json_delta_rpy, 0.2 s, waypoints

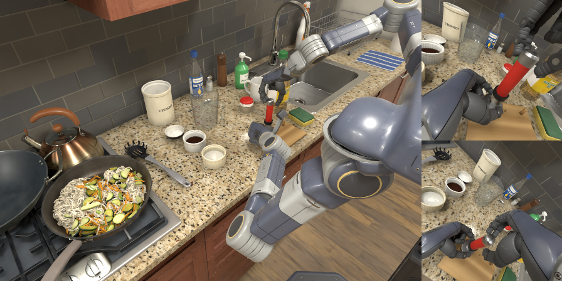R 501 -100 198, -1 -1 -100, 99 14 -1, 31, tips 14 24 124, 24 69 125, 6 69 125, -10 40 62, -22 40 56. L 503 -93 79, 23 -84 -49, -97 -26 -1, 16, tips 18 -25 125, 16 -68 125, 7 -43 73, -9 -40 64, -21 -40 58. Base. Camera -38 622 759, 60 -48 -64, -66 -75 -4

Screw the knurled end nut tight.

{"right": {"position": {"x": 2.0, "y": 1.0, "z": 1.4}, "rotation": {"roll": 0.3, "pitch": -0.7, "yaw": 36.6}, "grip": 0.31, "thumb": {"thumb_x": 1.3, "thumb_y": 0.9, "thumb_z": 0.0}, "index": {"index_x": -0.2, "index_y": -0.2, "index_z": 0.4}, "middle": {"middle_x": 0.0, "middle_y": 0.1, "middle_z": 0.0}, "ring": {"ring_x": 0.0, "ring_y": 0.4, "ring_z": 3.3}, "little": {"little_x": 0.0, "little_y": -0.3, "little_z": 1.7}}, "left": {"position": {"x": 1.2, "y": 0.7, "z": -6.0}, "rotation": {"roll": 0.0, "pitch": 0.2, "yaw": 0.3}, "grip": 0.15, "thumb": {"thumb_x": -3.1, "thumb_y": -1.6, "thumb_z": -0.4}, "index": {"index_x": -1.6, "index_y": -0.7, "index_z": 0.1}, "middle": {"middle_x": 0.0, "middle_y": -0.1, "middle_z": -0.6}, "ring": {"ring_x": -0.1, "ring_y": -0.5, "ring_z": -0.6}, "little": {"little_x": -0.6, "little_y": -0.2, "little_z": -0.8}}, "base": {"forward": -0.2, "left": -0.9, "turn_left": 0.0}}
